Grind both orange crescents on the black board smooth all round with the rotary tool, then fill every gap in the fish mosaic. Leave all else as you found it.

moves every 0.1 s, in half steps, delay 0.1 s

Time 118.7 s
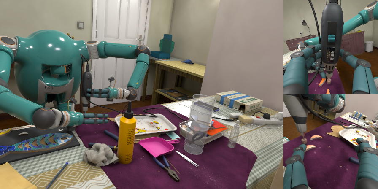C519 R456605450553532579584468456126t500426645i512574647m488574646e361576440 L442582476413489452451522584039t500528645i512472646m488472646e506540559

hold
Rt500497500
Rt500498500
hold
hold
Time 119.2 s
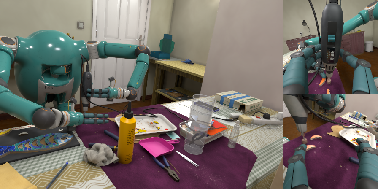C519 R456605450553532579584468456126t500426646i512574647m488574646e361576440 L442582475413489452451522584039t500528645i512472646m488472646e506540559

Rt500497498
hold
hold
hold
hold
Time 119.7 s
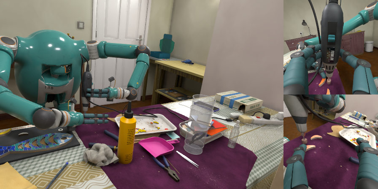C519 R456605450553532579584468456126t500426646i512574647m488574646e361576440 L442582475413489452451522584039t500528645i512472646m488472646e506540559

Rt500496499
hold
hold
Rt500496498
hold
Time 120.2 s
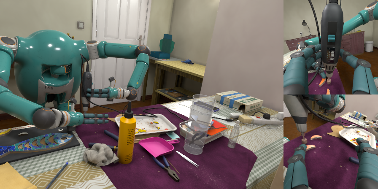C519 R456605450553532579584468456126t500426646i512574647m488574646e361576440 L442582475413489452451522584039t500528645i512472646m488472646e506540559

hold
Rt500496498
hold
hold
hold
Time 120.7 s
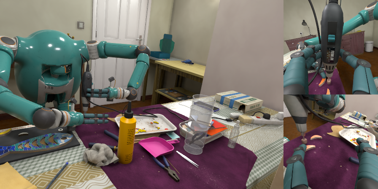C519 R456605450553532579584468456126t500425646i512574647m488574646e361576440 L442582475413489452451522584039t500528645i512472646m488472646e506540559

Rt500495498
hold
hold
hold
hold
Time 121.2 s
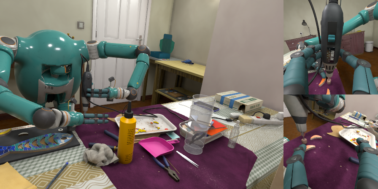C519 R456605450553532579584468456126t500425646i512574647m488574646e361576440 L442582475413489452451522584039t500528645i512472646m488472646e506540559

hold
hold
hold
hold
hold
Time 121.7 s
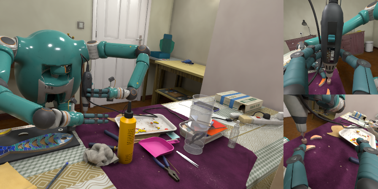C519 R456605450553532579584468456126t500425646i512574647m488574646e361576440 L442582475413489452451522584039t500528645i512472646m488472646e506540559

hold
hold
hold
L508498499
L516496499
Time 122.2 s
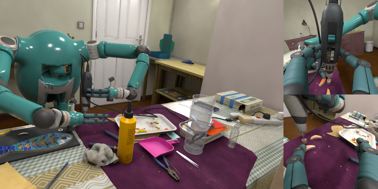C519 R456605450553532579584468456126t500425646i512574647m488574646e361576440 L442582475413489452451522584039t500528645i512472646m488472646e506540559

L523496494
Rt500496498 L523498488
L516500486
L508500485
L500500487
